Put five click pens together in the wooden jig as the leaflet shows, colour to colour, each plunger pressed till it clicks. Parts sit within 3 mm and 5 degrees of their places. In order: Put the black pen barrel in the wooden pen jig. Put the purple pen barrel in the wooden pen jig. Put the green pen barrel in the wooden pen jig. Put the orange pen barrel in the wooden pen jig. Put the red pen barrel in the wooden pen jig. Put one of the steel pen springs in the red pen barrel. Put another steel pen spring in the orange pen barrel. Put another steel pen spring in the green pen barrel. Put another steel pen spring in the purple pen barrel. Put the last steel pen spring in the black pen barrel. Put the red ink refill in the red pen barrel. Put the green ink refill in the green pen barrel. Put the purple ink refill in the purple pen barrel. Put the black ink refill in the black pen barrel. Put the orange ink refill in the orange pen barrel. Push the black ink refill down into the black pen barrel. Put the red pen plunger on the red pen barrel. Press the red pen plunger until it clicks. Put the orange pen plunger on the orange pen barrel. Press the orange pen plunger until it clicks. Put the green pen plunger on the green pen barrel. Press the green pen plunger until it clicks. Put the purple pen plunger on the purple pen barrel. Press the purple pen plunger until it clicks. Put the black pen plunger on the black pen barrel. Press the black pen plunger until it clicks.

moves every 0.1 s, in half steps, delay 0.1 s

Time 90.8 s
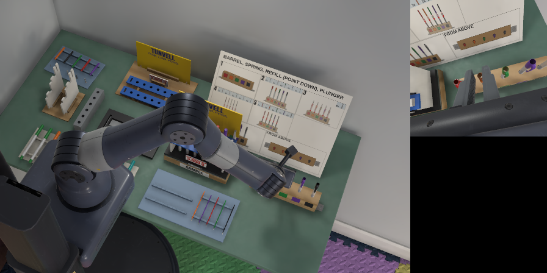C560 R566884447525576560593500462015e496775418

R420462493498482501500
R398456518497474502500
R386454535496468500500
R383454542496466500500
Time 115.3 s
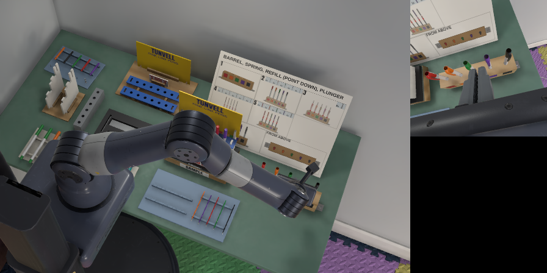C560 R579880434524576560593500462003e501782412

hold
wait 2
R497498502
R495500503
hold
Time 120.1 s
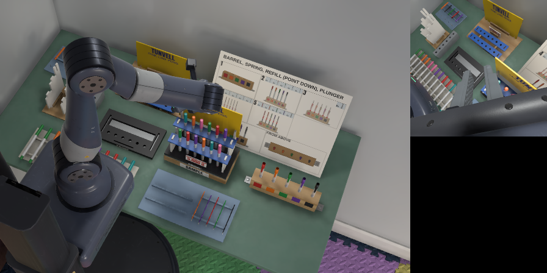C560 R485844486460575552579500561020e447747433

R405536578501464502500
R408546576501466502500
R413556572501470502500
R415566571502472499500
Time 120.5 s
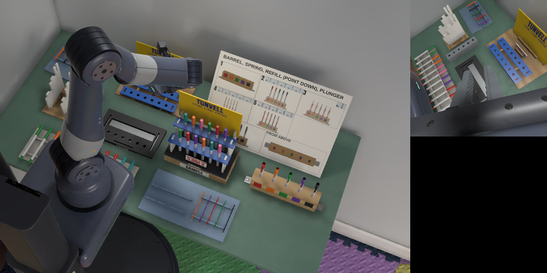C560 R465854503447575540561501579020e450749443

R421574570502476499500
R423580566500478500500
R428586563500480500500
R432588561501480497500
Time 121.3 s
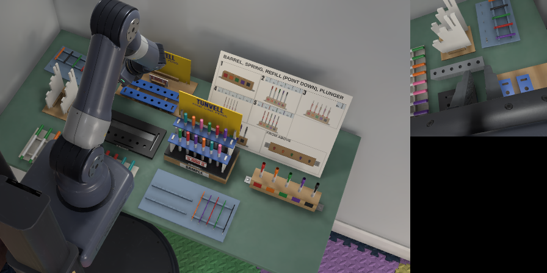C560 R434891530438576521533500594020e455771484

R437590558501484497500
R438588555501484497500
R449570543502488499500
R467548530502492499500
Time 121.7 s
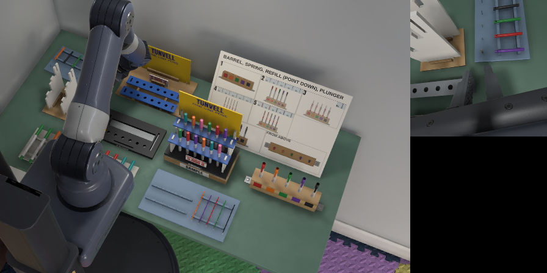C560 R421909542437577514522500598020e449787500

R483524515
hold
hold
hold
hold
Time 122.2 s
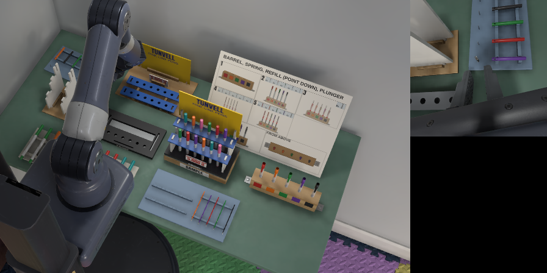C560 R419912544437577513521500598020e448790503

hold
hold
R502498496
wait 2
R502500499
hold
R499500498
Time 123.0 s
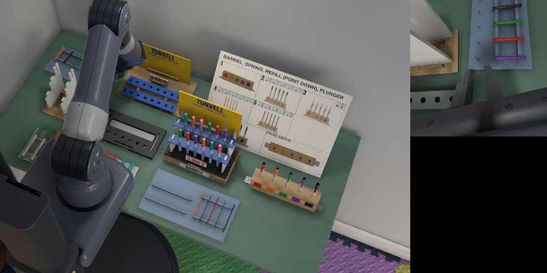C560 R419912544437577513521500598020e448790503

R488506500
R473514502
R464518506
R464516506
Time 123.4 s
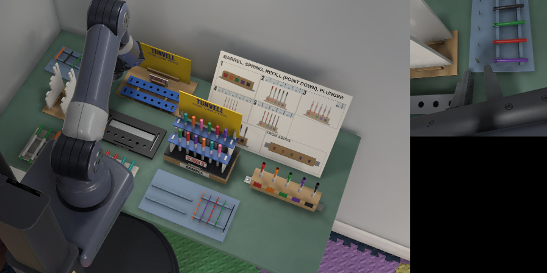C560 R416914544437577513521500598020e445792505

R472512503
R478508502
hold
R497500499
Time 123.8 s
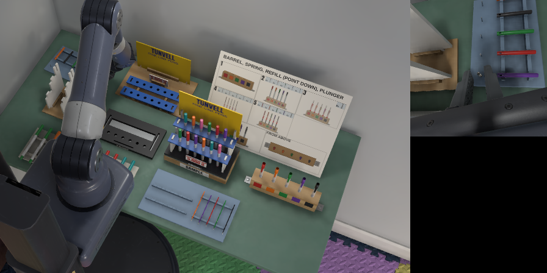C560 R410917545437577513520500598020e441794506

hold
hold
R501498497500498500480
hold
hold
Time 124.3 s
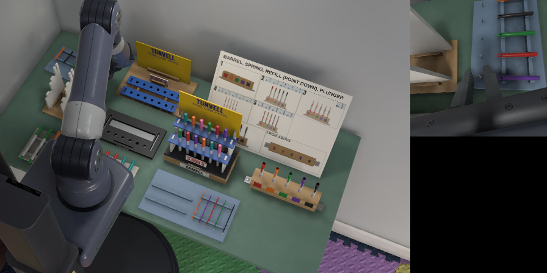C560 R410917545437577513520500598009e442794506

R500498500
hold
hold
hold
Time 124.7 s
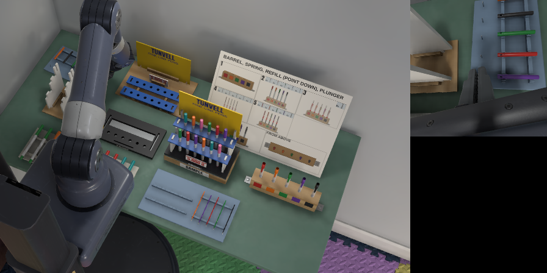C560 R410917546437577513520500598003e441794506

hold
R501478497
R505458497500502500500
R524444492501506497500
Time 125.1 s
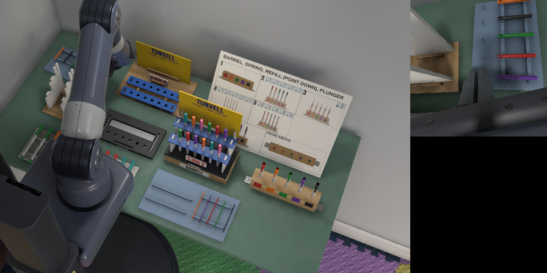C560 R410913546437577513520500598003e441790504

R546436488501508497500
R572426484500512496500
R592424481497516492500
R600422478496518490500
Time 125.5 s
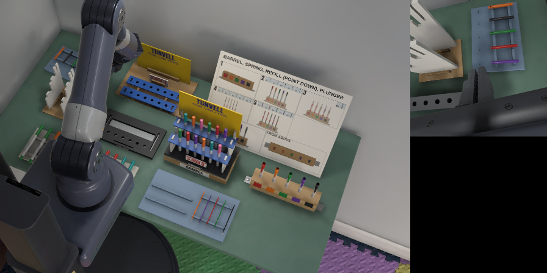C560 R425897543442579519529499596003e448777493

R598428477496520493500
R603432472497522495500
R605438468497524495500
R611442467498526497500
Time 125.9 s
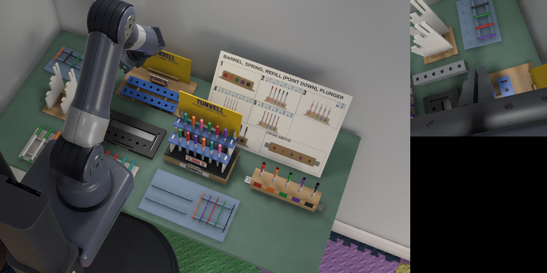C560 R447883537449582526545500589003e455766478

R612450464498528497500
R612456461498530497500
R614458460499532498500
R614462460500532500500
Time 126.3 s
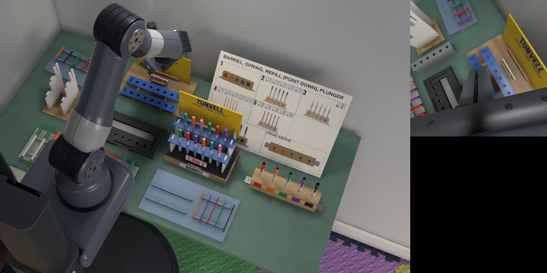C560 R471873529457583535564500577003e461760466

R616464459500532500500
R611468459500532500500
R605472461500532500500
R588478464500528500500
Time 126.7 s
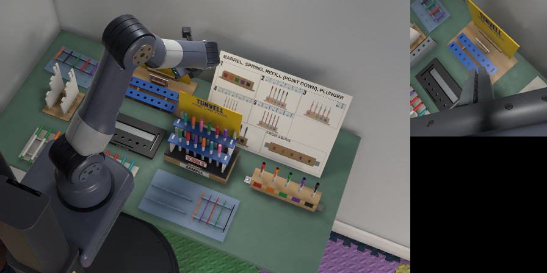C560 R495866520466583545580500560003e467759456

R579482468500524500500
R589482461502526499500
R602482451502532499500
R608484443501534502500
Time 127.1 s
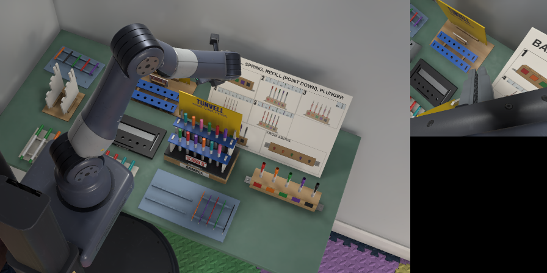C560 R515862512477582552591500542003e472760450

R610488439501532502500
R609492433502532499500
R606498428502532499500
R601502424502532499500
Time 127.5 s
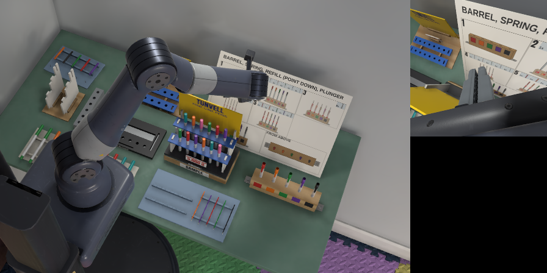C560 R539860498489581557598500519003e480763443

R598508418503530501500
R588512415503528498500
R587518409503528498500
R580524406503526498500
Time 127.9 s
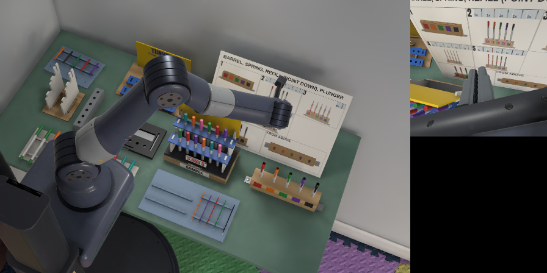C560 R559862479502580560600500497003e489768435

R573530405502522499500
R570534400502522499500
R566538398503522498500
R565538399503520498500
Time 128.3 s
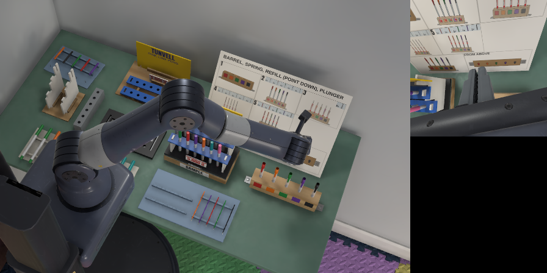C560 R575870457512579561598500480003e498777424

R563538400503520498500
R563538400502520499500
R560536404502520499500
R547528424502516499500
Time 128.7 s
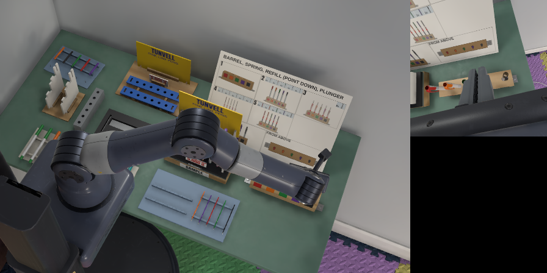C560 R589878436521577560594500466003e506789413

R529516452502510499500
R514506477
R503502493
hold
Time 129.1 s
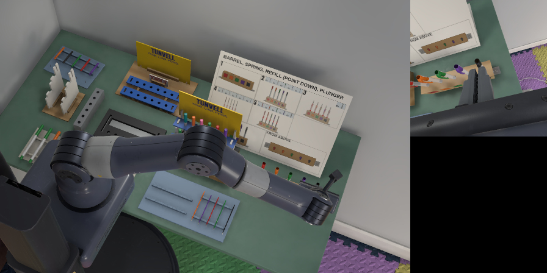C560 R593881429524577560593500462003e508794410

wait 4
R496498505
hold
hold
hold
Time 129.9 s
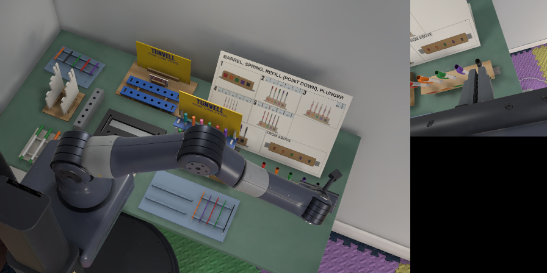C560 R593881429524577560593500462003e508794410

R502498511
R506498525
R510500536
R511500538
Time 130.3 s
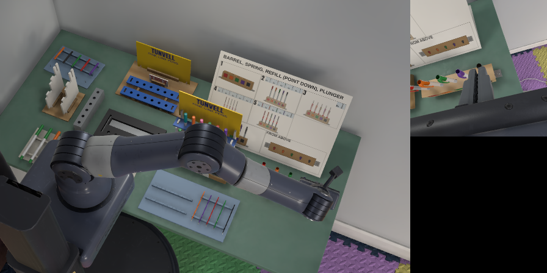C560 R595881434524577560593501462003e509794412

R510504527
R504510514
R500512504
R498510501
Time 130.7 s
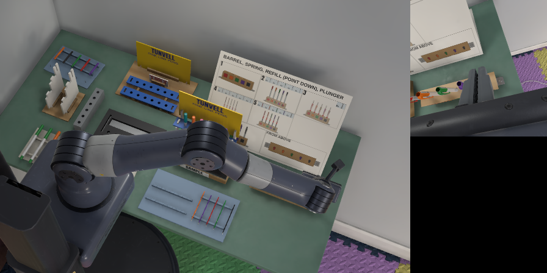C560 R596883438524577560593501462003e510796414

R497506499
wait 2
R498498501
hold
R498504501
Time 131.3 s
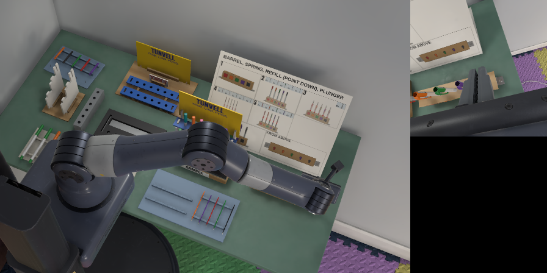C560 R596884438524577560593500462003e510797414

R498508501499500498511
R498506501
hold
hold
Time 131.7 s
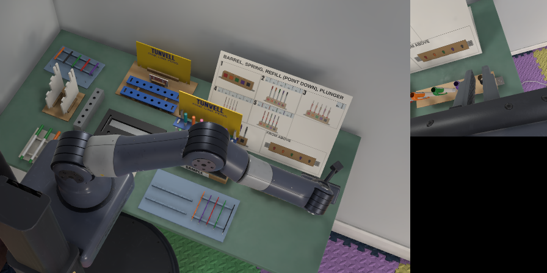C560 R596885438524577559593500462014e510797414

R496498498
R491492485
R483486468500502500510
R475486459
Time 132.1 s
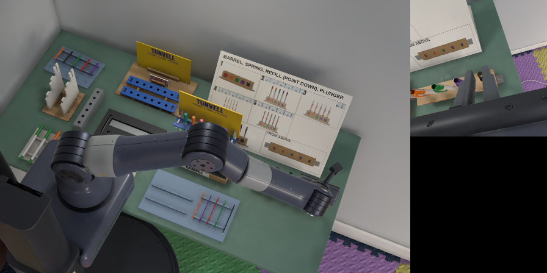C560 R595884434525577559592500462019e509795412

R462492462497500502500
R436510476485500507500
R412526495476498510500
R404534505471498511500
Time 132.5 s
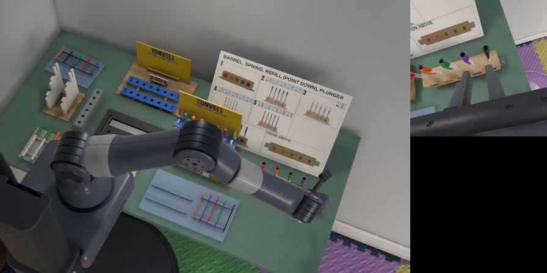C560 R582886429521583552592500462024e504786412

R410536506471498511500
R418534504474498511500
R419530503476498510500
R409534505474498511500
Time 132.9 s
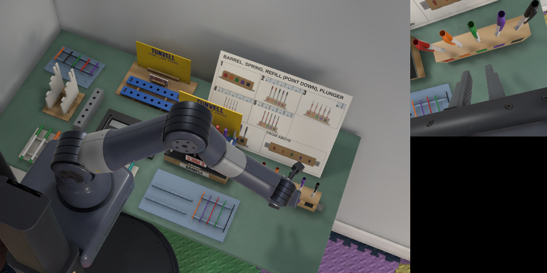C560 R561895430514594532593499463024e498778417

R395540506471500513500
R388542506470500512500
R391540506471500511500
R391540506476500510500
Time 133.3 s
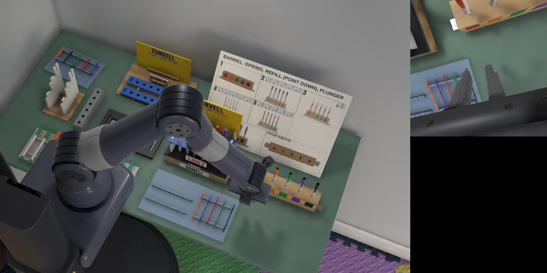C560 R537904431505599511593499463024e494773424

R397536508479502511500
R417528507484502508500
R447518505489502505500
R473508502
